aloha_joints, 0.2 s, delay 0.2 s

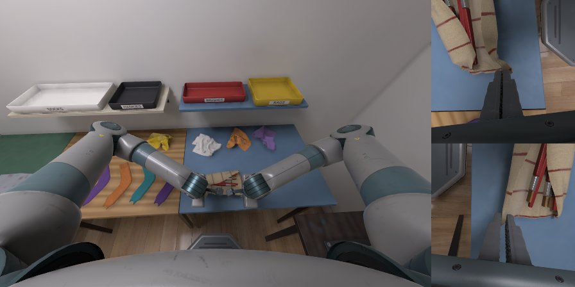R joints 68 32 -121 133 33 -81 25, 375 -138 87, 23 0 -97, 97 0 23, 9. L joints 68 21 -119 129 38 -84 30, 377 67 88, 23 0 -97, -97 0 -23, 1. Torso joints 869. Base. Head 0 52. Camera 131 -1 808, 62 0 -79, 0 -100 0
[1.180, 0.368, -2.069, 2.247, 0.663, -1.464, 0.516, 0.01, 1.184, 0.555, -2.108, 2.327, 0.581, -1.415, 0.440, 0.07, 0.869, 0.000, 0.000, 0.000, -0.001, 0.902]

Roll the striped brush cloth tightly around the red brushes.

[1.276, 0.400, -1.994, 2.204, 0.879, -1.380, 0.391, 0.00, 1.298, 0.574, -2.058, 2.276, 0.814, -1.316, 0.321, 0.06, 0.869, 0.000, 0.000, 0.000, -0.001, 0.901]
